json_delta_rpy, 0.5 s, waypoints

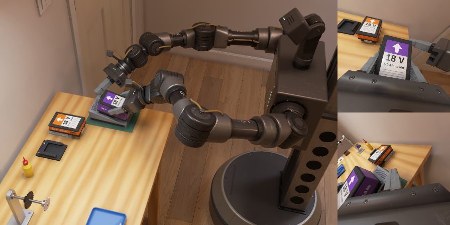R 790 161 865, 56 72 -41, 70 -68 -23, 0. L 694 225 878, 82 -4 -57, -5 -100 0, 75. Camera 289 1260 1983, 13 -68 -72, -97 -23 4

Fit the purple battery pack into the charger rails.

{"right": {"position": {"x": -1.4, "y": -0.8, "z": -12.9}, "rotation": {"roll": -1.2, "pitch": 1.5, "yaw": 0.8}}, "left": {"position": {"x": -4.4, "y": -1.3, "z": 0.3}, "rotation": {"roll": 0.1, "pitch": 0.0, "yaw": 1.0}, "grip": 0.59}}
